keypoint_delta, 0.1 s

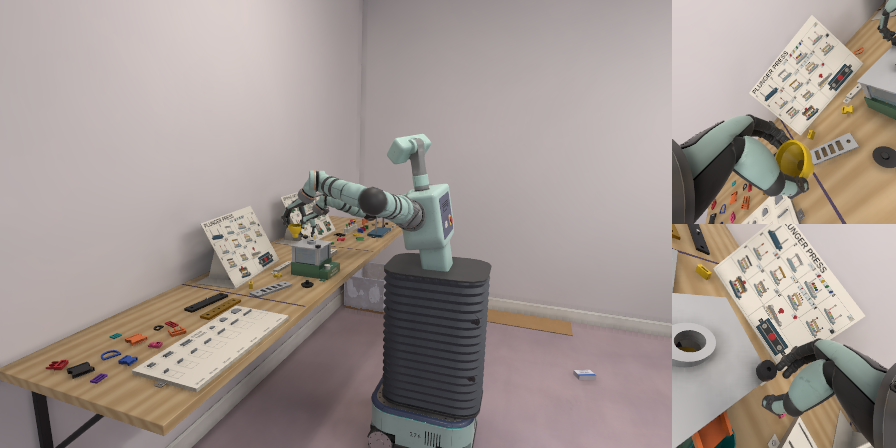R -133 535 2110, 0 100 0, -100 0 7, 35, tips 13 16 105, 21 64 106, 5 63 106. L -153 399 1722, 0 100 0, 92 0 -38, 48, tips 12 -9 104, 20 -68 105, 6 -70 105. Base. Camera 687, 0 22 97, 100 -1 0

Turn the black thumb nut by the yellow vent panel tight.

R483500480496499502505500498t500500500i500498500m500499499 L500500499486500506514500495t503488499i499507499m500505499 B500500500
